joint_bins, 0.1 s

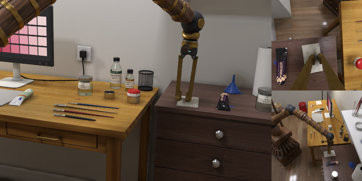R joints -12 50 68 2 64 -37, 1064 226 73, -2 2 -100, -74 67 3, 16. Camera 124 -919 490, 50 82 -26, 86 -51 5

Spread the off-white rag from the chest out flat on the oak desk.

129 129 126 129 130 127 14
